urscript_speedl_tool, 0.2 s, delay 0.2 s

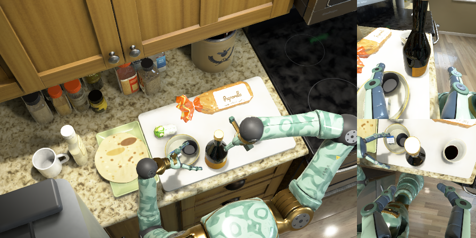R 140 1201 540, -16 97 20, 83 2 55, 56, tips 0 -34 96, 0 34 96. L 15 1334 557, 84 38 40, 43 0 -90, 83, tips 0 50 96, 0 -49 97. Camera 1477, -2 89 46, 100 2 0

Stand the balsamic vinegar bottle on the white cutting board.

halt
